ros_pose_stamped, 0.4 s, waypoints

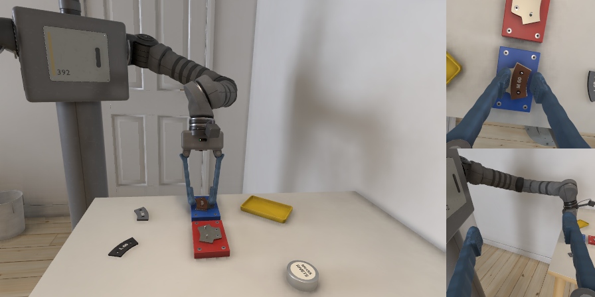R 324 -230 327, 2 100 -7, 99 -1 10, 124. L 627 150 36, 26 -14 -95, -47 -88 0, 32. Camera 1104 -162 328, -76 59 -28, 60 80 5
right_pose: {position: {x: 0.3238, y: -0.2297, z: 0.3268}, orientation: {x: -0.496, y: -0.538, z: -0.511, w: 0.452}}
right_gripper: {position: 0.1240}
left_pose: {position: {x: 0.6267, y: 0.1498, z: 0.0358}, orientation: {x: 0.959, y: -0.239, z: 0.147, w: 0.038}}
left_gripper: {position: 0.0320}

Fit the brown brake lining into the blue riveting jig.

right_pose: {position: {x: 0.3240, y: -0.2297, z: 0.3268}, orientation: {x: -0.496, y: -0.538, z: -0.511, w: 0.452}}
left_pose: {position: {x: 0.6280, y: 0.1508, z: 0.0407}, orientation: {x: 0.959, y: -0.238, z: 0.148, w: 0.038}}
left_gripper: {position: 0.0400}
